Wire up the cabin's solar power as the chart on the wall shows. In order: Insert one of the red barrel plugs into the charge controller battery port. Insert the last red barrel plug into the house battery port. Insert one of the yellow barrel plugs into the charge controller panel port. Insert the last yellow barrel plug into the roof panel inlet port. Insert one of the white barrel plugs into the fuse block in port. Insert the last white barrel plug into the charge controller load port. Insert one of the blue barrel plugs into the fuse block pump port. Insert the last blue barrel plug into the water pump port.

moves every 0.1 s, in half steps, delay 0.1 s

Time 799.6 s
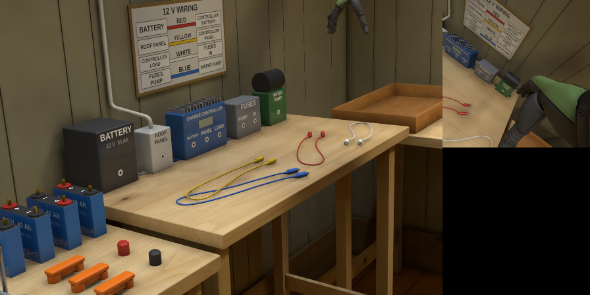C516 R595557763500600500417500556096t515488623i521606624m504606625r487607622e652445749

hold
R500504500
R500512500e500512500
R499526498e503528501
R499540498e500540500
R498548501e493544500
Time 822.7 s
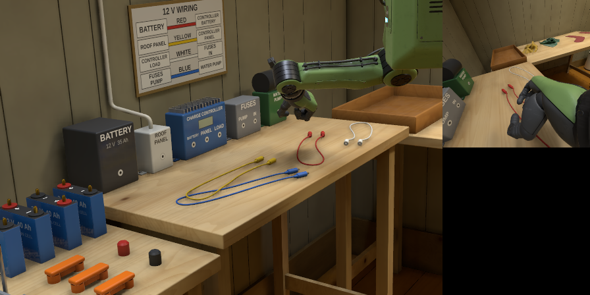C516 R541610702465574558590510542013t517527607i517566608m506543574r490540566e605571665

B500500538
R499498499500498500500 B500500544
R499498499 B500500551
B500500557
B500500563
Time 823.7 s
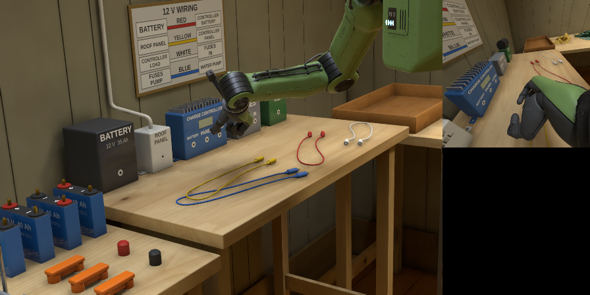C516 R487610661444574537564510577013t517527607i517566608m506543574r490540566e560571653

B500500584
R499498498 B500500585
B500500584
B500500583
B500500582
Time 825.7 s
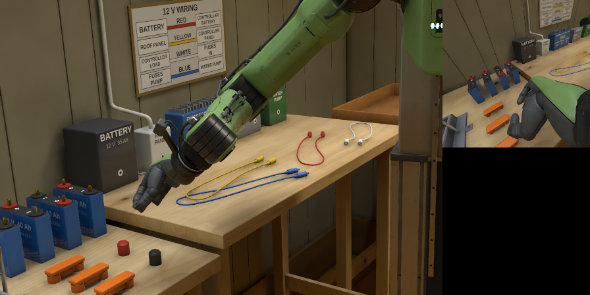C516 R453610534435574482484510598013t517527607i517566608m506543574r490540566e507571588

B461500500
B455500500
B459500500
B471500500
hold
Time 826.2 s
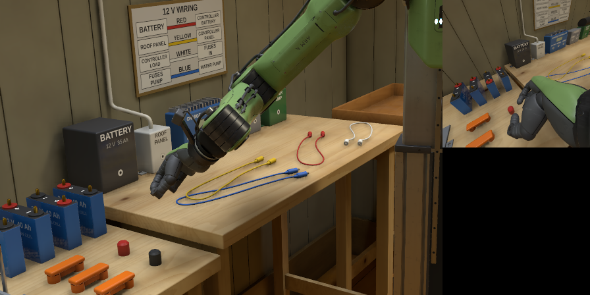C516 R461609554434573482484510598013t517527607i517566608m506543574r490540566e515571607

B499500496
B502500489
R501500498500502500500 B501500480
R503498508 B500500472
B500500465
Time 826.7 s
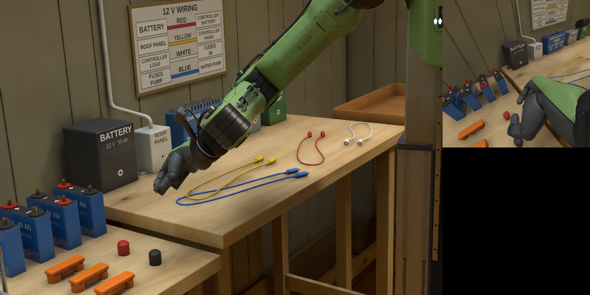C516 R460610560434574485489510599013t517527607i517566608m506543574r490540566e517571612

B500500458
B500500452
B500500446
R501500502 B500500441
B500500435
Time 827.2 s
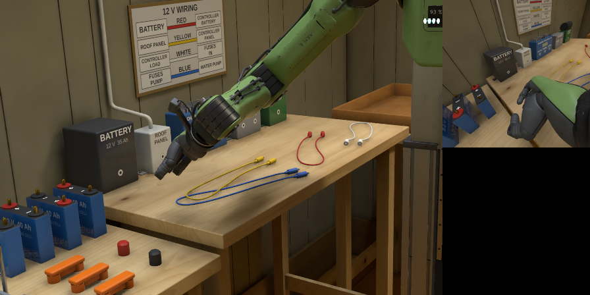C516 R459610588432573497506510599013t517527607i517566608m506543574r490540566e524571630

B500500430
R500500500 B500500426
B500500423
B500500420
B500500417
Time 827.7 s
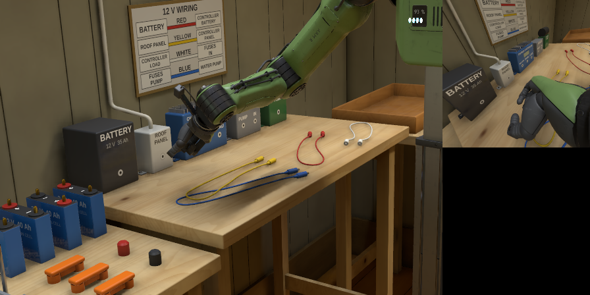C516 R467610631434573515533510594013t517527607i517566608m506543574r490540566e542571654

B500500416
B500500415
B500500415
B500500416
B500500418
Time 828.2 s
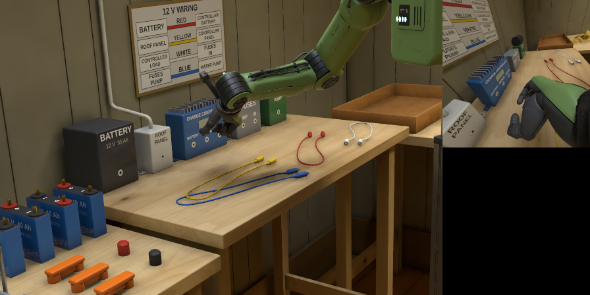C516 R491610675442573535560510579013t517527607i517566608m506543574r490540566e569571674

B500500420
B500500422
B500500425
B500500430
B500500435
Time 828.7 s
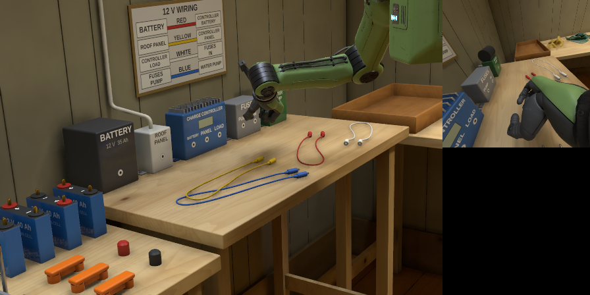C516 R524610707455573550581510558013t517527607i517566608m506543574r490540566e598571683

B500500440
B500500445
B500500451
B500500458
B500500465
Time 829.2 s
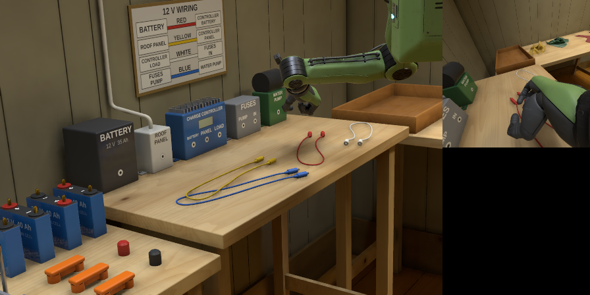C516 R553610724466573559591510540013t517527607i517566608m506543574r490540566e619571685

R498498499 B500500473
B500500480
B500500488
R498500499
hold
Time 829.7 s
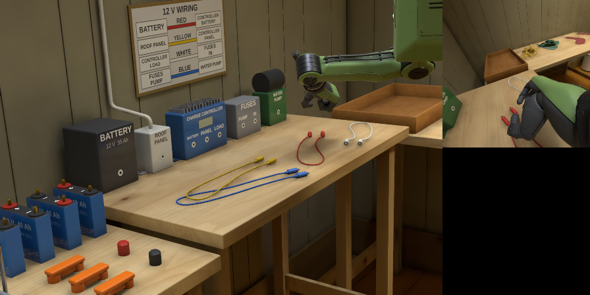C516 R565610729471573561594510533013t517527607i517566608m506543574r490540566e626571685

hold
hold
hold
R492516504494510498500
R483534510486520495500
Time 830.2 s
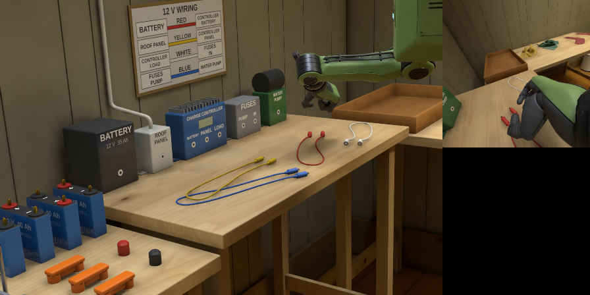C516 R564611729473575561595510530013t517527607i517566608m506543574r490540566e624572684

R475548512477526491500
R475554512475526487500
R483550507480520491500
R492540501486512495500
R500522497492506497500
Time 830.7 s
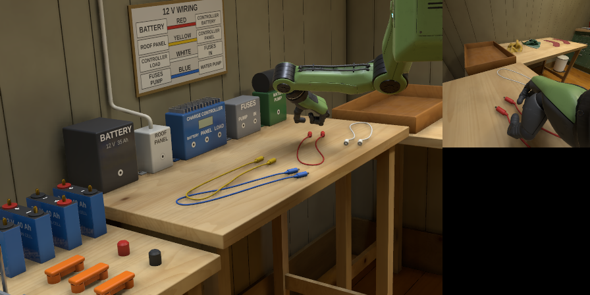C516 R559624731490587549599506510013t517527607i517566608m506543574r490540566e606579679

R501506498
hold
hold
R500506514498504499500
R501514527493510495500
R500516532489514492500
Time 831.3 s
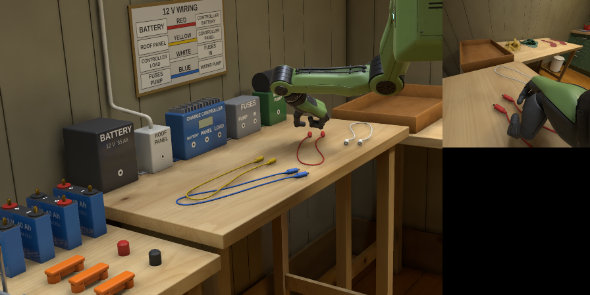C516 R560626733493588547600505506013t517527607i517566608m506543574r490540566e602578679

R498514530485516490500
R499512526484516491500
R501512523483514493500
R501512520483512496500
R500512517487510498500
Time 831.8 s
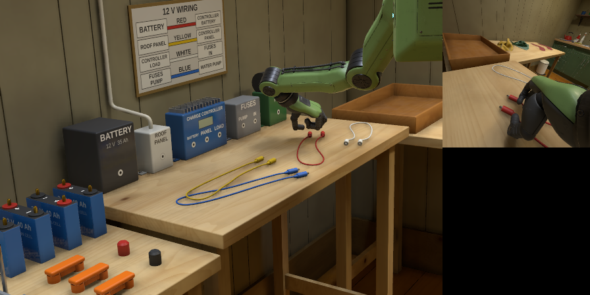C516 R560631740506594534600497492013t517527607i517566608m506543574r490540566e587573681

R500514514490506500500
R502514511492504501500
R501516508494502501500
R501518506498500503500
R500516503
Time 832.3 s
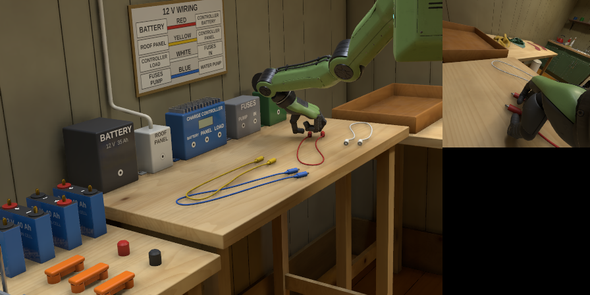C516 R561635743507596526599496488013t517527607i517566608m506543574r490540566e580568683

R500512500499500502500
R500510500
hold
hold
hold
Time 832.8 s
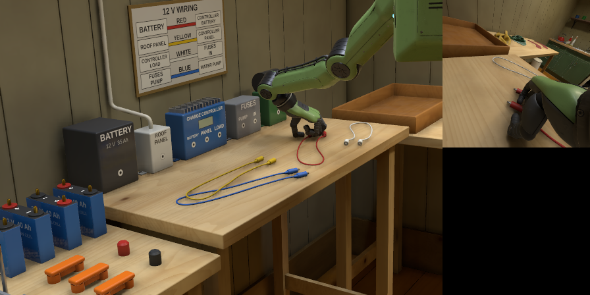C516 R560637743505597525599498488012t517528606i517566608m506543574r490540566e579568682

R500502500
R502504501t501500500
R504504501t501504499i501496499m500500499r500500499
R506502499t501509497i501491496m500500497r500500497
R508502499t502517493i503485492m500500497
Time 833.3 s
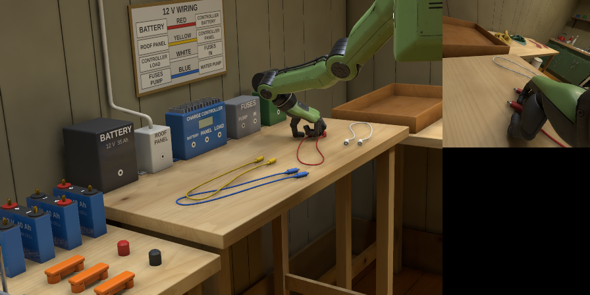C516 R561637743505597525599498488009t518530605i518564607m506543573r490540566e579568682

R507500500501500498500t503521489i504481489m500500497r500500497
R506498499t502515494i503487494m500500497r500500497
Rt501510496i502490496m500500497r500500497
Rt500505498i501493498m500500497r500500497
Ri501493497m500500497r500501497
